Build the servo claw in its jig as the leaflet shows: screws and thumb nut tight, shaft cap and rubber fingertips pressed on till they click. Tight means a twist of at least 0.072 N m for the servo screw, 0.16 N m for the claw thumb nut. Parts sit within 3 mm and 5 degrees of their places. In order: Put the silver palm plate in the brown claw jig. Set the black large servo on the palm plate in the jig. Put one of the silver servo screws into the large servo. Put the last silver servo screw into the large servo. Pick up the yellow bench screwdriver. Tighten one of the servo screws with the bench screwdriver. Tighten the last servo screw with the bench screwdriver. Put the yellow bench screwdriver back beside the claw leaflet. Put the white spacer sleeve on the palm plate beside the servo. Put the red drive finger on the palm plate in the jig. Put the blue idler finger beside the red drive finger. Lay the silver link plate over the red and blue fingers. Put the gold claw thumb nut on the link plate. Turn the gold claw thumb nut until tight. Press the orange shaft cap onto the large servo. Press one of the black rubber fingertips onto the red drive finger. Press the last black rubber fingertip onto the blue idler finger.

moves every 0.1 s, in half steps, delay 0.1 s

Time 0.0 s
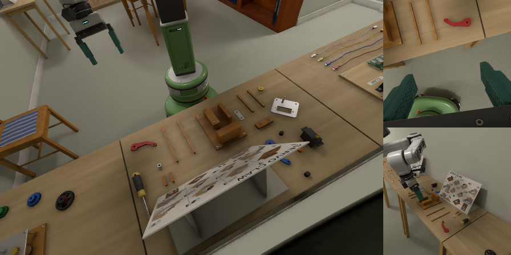C554 R413581393518593468406506466094e481516388

hold
Re501512497
Re498528494
Re499542491
R503500501500500500460e502544492
R524508501501496502460e529552497
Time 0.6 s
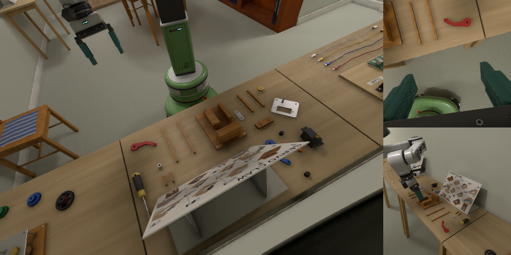C554 R413581393518593468406506466085e481524387

R557518499501490504460e564548510
R585528499500484507464e599540526
R600532499501482509500e617534543
R604536498504482509500e624534557
R604536498504482509500e623530570
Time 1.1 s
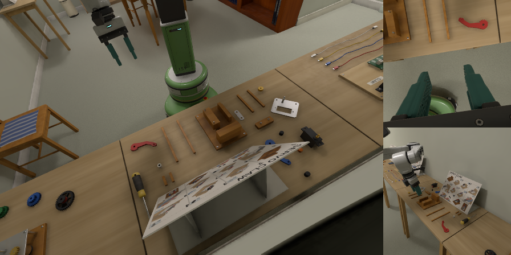C554 R435589392516595472411501454041e507535395

R605536500503482508500
R607536499503482508500
R607536499503480508500e603572605
R604536498503480508500e591576612
R604536498504480507500e582546616
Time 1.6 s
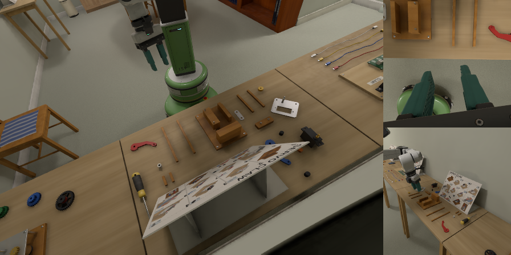C554 R463599391512597477421496439040e536549421

R606534497504480507500
R605534500504482507500
R605534500503482508500
R606534497502480506500
R606536497503480505500
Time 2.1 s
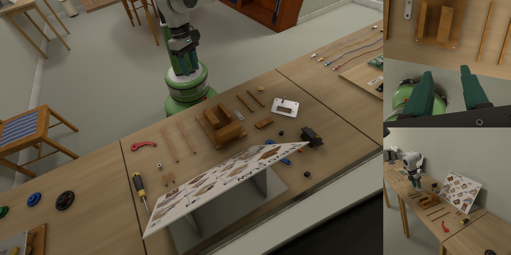C554 R491608391510598482433493426040e551555451

R604536498504480507500
R604536498504480507500
R604536498503480505500
R606534497503480505500
R605534500505480504500e501506542
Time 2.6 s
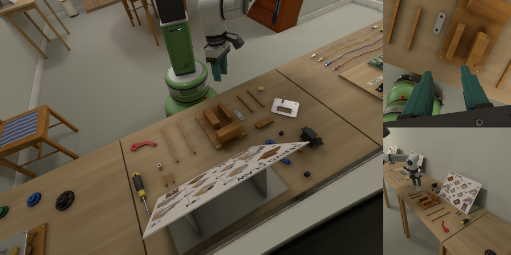C554 R519618390507599488448493415040e553560470

R604536498505482504500e500506529
R606534497503482505500e499506520
R606534497503480505500e497512514
R604534498505480504500e497512502
R604536498505480504500e497512492
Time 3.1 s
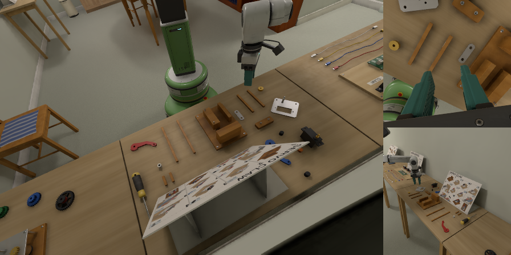C554 R547627389503600494465495407040e552563475

R604536498504480502500
R604534498504480502500
R600536496504480502500
R596538497504482502500
R577544497504486502500
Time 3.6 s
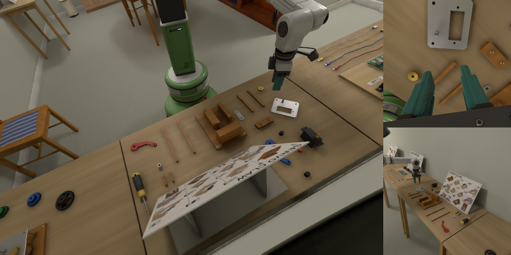C554 R574637389500600498482498402040e551566468

R558548498503490501500
R532540498502494499500
R512526497
R501514497
Re502492499
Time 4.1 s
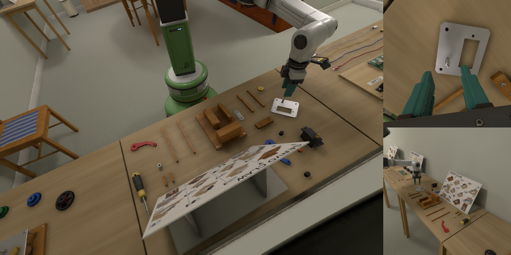C554 R583646388500600500487500401040e549570462

hold
hold
hold
hold
R500526500
R502552499502498499500
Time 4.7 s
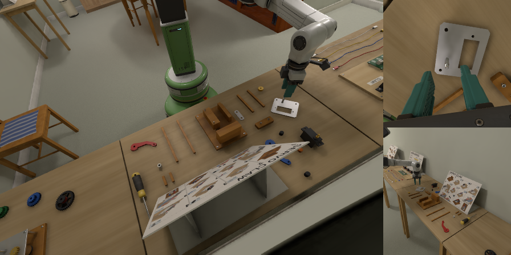C554 R583647388500600500487500401040e549569461

R502564499
R501556502
R501544502
R500528500
R500512500500500500500
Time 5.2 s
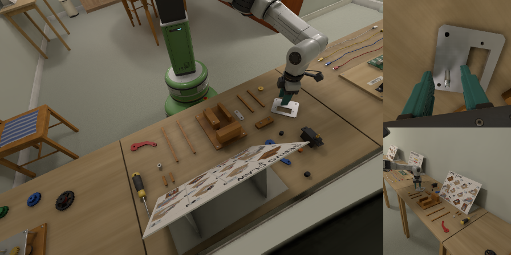C554 R583661388500600501488501401040e546576457

hold
hold
R500498500500500500460
hold
hold
hold
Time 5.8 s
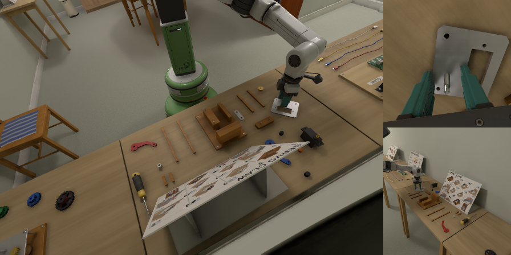C554 R583662388500600501488501401033e545576456

hold
hold
hold
hold
hold
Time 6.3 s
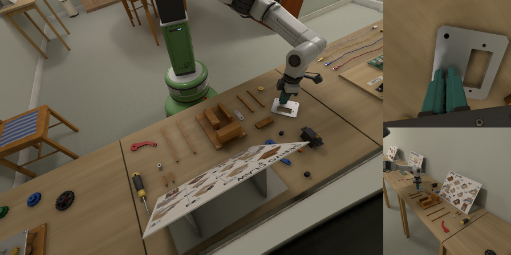C554 R583662388500600501488501401007e545576457

hold
R492470498500490500500
R479442497500474500500
R460436493500450500500
R440454489500426500500e510486527
R432468487500416500500e504496521
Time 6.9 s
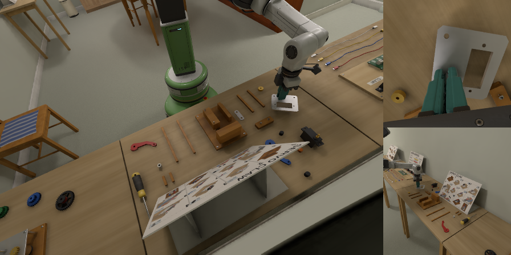C554 R575651387500600500522500403007e548573462

R430476489500414500500e500504514
R430480489498412501500e498510511
R429480487499412503500e496512505
R429480487501412502500e494514502
R429480487500412500500e493516497
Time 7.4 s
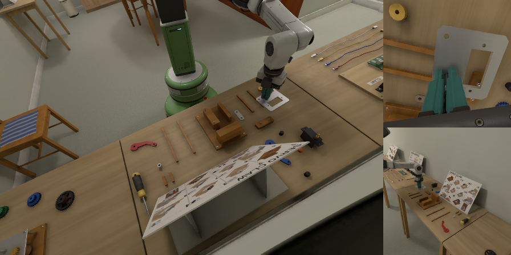C554 R556646384500600500585500448007e547575465

R430482489500412500500e492518498
R430480489500412500500
R430480489500414500500
R429480487500414500500
R429482487501414502500e483526482
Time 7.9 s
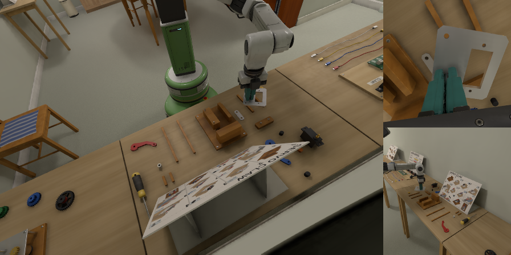C554 R538641381500600500597500525007e544581463

R428484485501420502500e483526478
R430490481500434500500e482524473
R434496479500450500500
R454498485500472500500
R473500492
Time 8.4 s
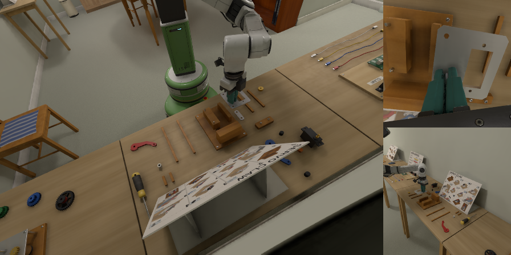C554 R521639376500600500571500570007e540587457

R489500495
hold
R500500500
hold
R497500499
R480506492
R459512481
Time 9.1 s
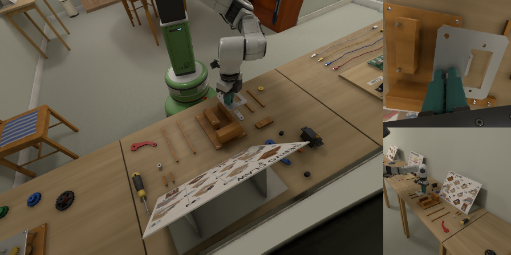C554 R519639375500600500571500571007e539588455

R441518472
R437520470
R442518474e481508464
R456514481
R473508489
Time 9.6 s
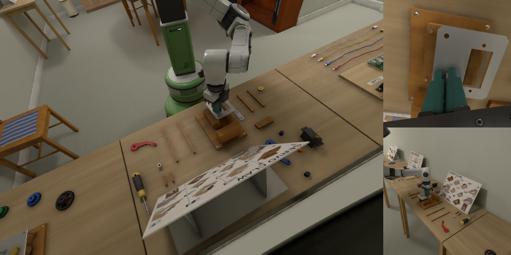C554 R505644369500600500571500570007e533591446

R486504493
R495500496
hold
hold
R498506501
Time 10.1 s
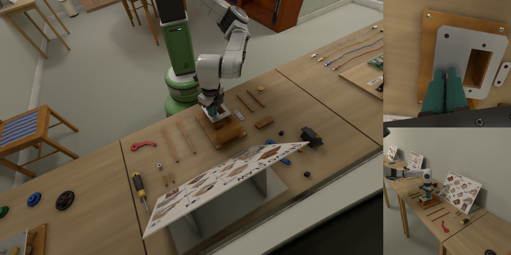C554 R502645367500600500571500570007e532592444

R498516501
R500520500
R500518500
hold
hold
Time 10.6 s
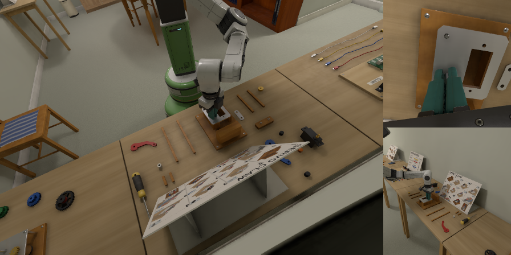C554 R502649367500600500571500570007e531594445

hold
R498500501499500503517
hold
hold
R498500501500500500500
hold
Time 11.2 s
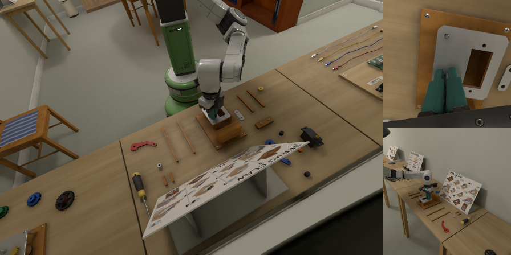C554 R502649367499600499571501570010e531594445

hold
hold
hold
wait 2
R500472500
R500444500
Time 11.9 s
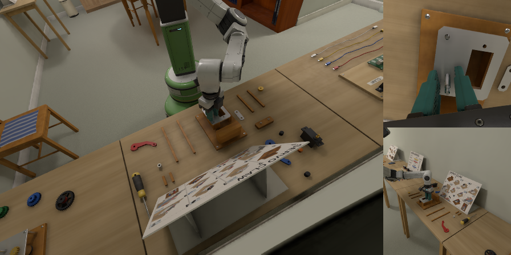C554 R502649367499600500571501570024e532593445

R501434502e517470489
R500442500
R500460500
R500476500
hold
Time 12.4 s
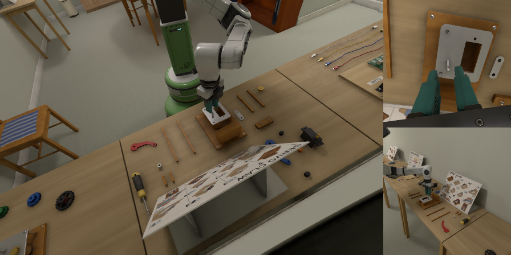C554 R502635367499600499571501570024e535588443

hold
hold
B502500500
B508499500
B516498500
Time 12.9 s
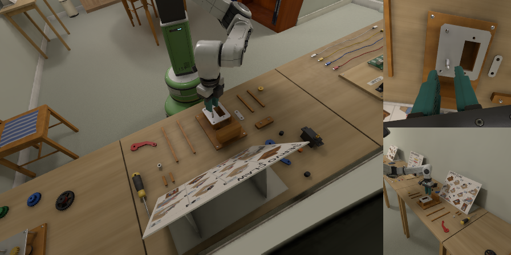C554 R502635367499600499571501570024e535588442

B524496500
B529496500
B531496500
B531496500
B529496501
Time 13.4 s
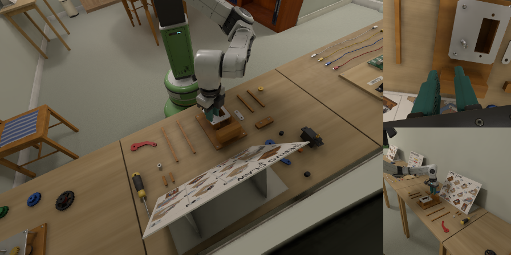C554 R501635352499600499571501570024e534588426

R500498500 B524496500
B517497500
B509499500
hold
hold
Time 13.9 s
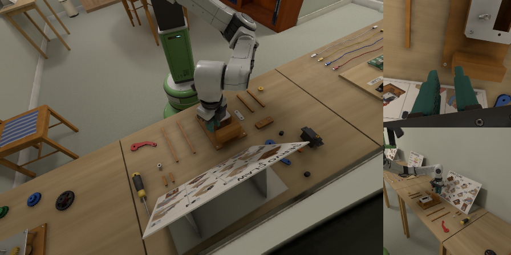C554 R501635343499600500571501570024e534588418

hold
hold
hold
R534500501496504498528
R572500503491510497500
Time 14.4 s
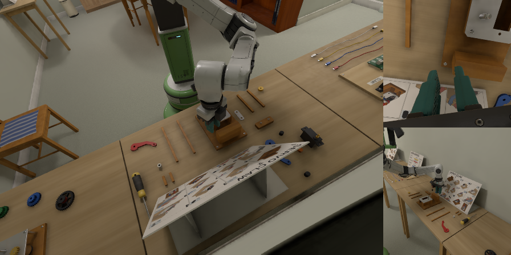C554 R503635343500600498572501569024e535588419

R600498506488512496500
R610500504488514493500e528482553
R618500504487516492500e527480552
R616498505487516492500e524482551
R616498505486516493500e519486547
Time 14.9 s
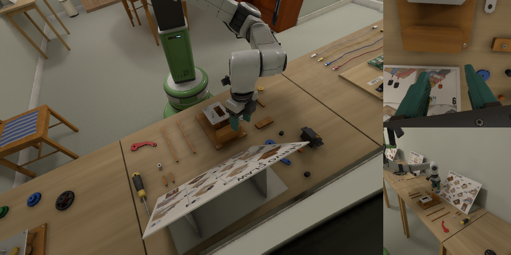C554 R532635344504599487581504559052e541584433

R616498505486516490500e516486542
R616500505486514490500e511488536
R616500505486514490500e510490529
R616498505486514490500e508490523
R613498504486514490500e507490514
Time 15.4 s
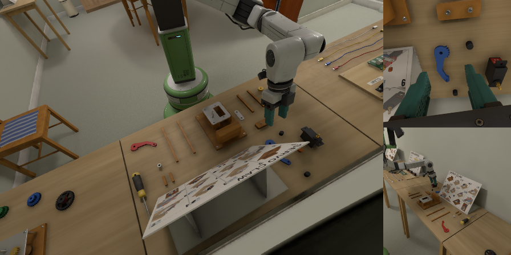C554 R563635345509596474588504547052e545580442

R612500503488514489500
R606506502489514491500
R590516495492512491500
R568528491493508493500
R537528490
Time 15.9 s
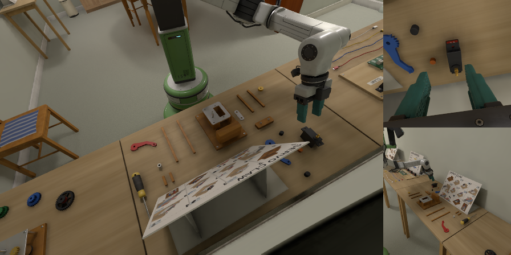C554 R589638344513593465593501536052e545579439

R513522491
R500510493499500498500
R498504497
hold
hold
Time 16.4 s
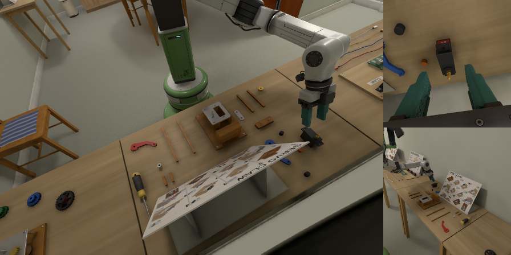C554 R590641343514592464593500536052e544580437

hold
hold
hold
R499498498
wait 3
R502522492
R505546482
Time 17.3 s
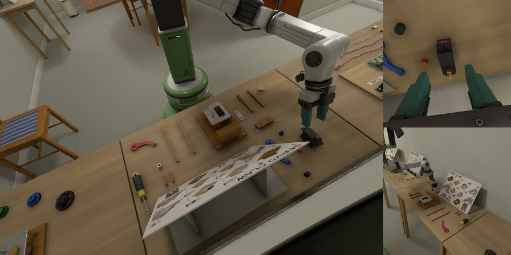C554 R591641343514592464593500536052e544581436

R506556477
R508548480
R506536487
R503522491
R502510496
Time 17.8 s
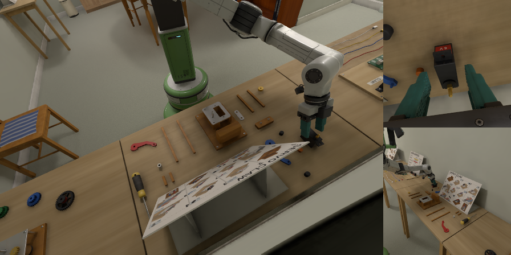C554 R592653338513592464593500536052e540583427

hold
hold
R498498501500500500460
R498498501500500500460
R500500500500500500460
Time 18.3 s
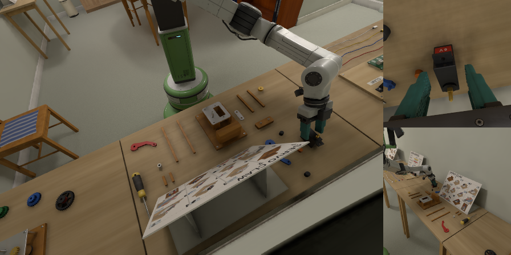C554 R592654338514592464593500536052e540583427

R500500500
R500500500500500500460
R500498500500500500460
hold
hold
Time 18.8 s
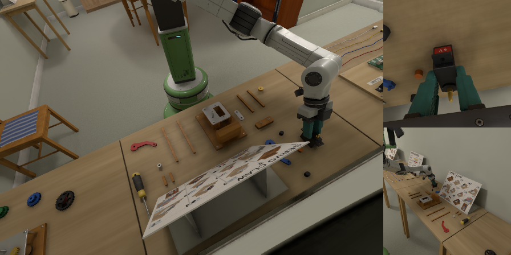C554 R592654337513592464593500536029e540583427

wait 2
R497468502e511488517
R489438505e520480534
R466426518e522486559
R438436529e515500574
R417454538500498500500e505512580
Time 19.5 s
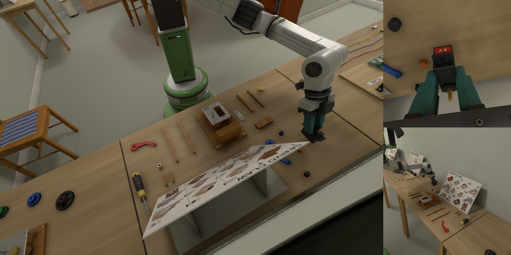C554 R587643340514592464593500536029e544581438

R407472540e496520574
R403486542e492524568
R402488543499498503500e490522562
R402490543
R402490543501498502500
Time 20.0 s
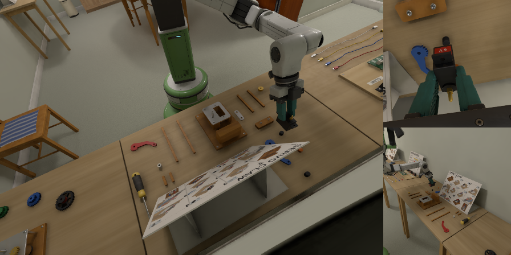C554 R563637351515592463593500538029e542587456

R402490543501498502500
R402488543
R402488543500498500500e483516535
R402490543500496500500e484514530
R402490543
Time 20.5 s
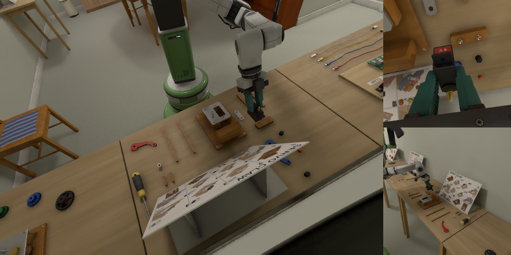C554 R538634363516592464592500539029e537592466

R403490542501498502500
R406494543501498502500
R411500540
R427512531500498500500
R448524522
